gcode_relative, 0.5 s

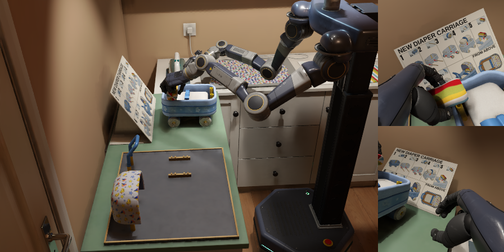R 582 -393 127, 40 50 -77, 86 7 50, 30, tips 15 24 124, 24 69 125, 7 69 125, -10 40 66, -22 39 60. L 674 -61 201, 18 -32 -93, -98 3 -20, 44, tips 15 -15 124, 24 -75 125, 6 -74 125, -10 -42 56, -22 -42 51. Base. Camera 603 1476 973, 0 -85 -53, -100 2 -3

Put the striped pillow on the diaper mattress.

T1 G91 G1 X0.0 Y-0.3 Z-0.2 A0.0 B0.0 C0.0 S30.3
T2 G91 G1 X-2.9 Y-81.8 Z-8.2 A0.0 B0.0 C0.0 S29.7
T2 M100 (thumb) 1.6 0.5 -0.4
